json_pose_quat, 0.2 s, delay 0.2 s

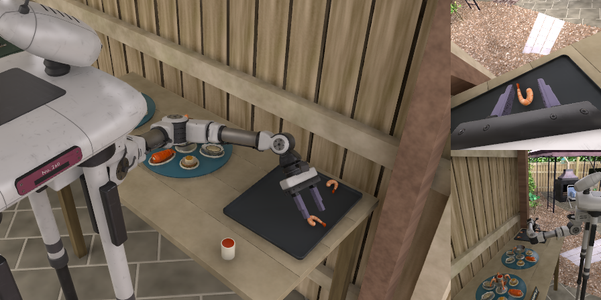R 638 -428 59, -24 -70 -68, -94 33 0, 49. Base. Camera -340 -847 1051, 64 49 -60, 61 -79 0
{"arm": {"position": [0.638, -0.428, 0.059], "rotation": [0.329, 0.529, -0.747, 0.233], "gripper": 0.049}, "base": [0.000, 0.000, 0.000]}

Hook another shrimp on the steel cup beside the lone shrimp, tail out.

{"arm": {"position": [0.640, -0.429, 0.054], "rotation": [0.328, 0.530, -0.747, 0.233]}}
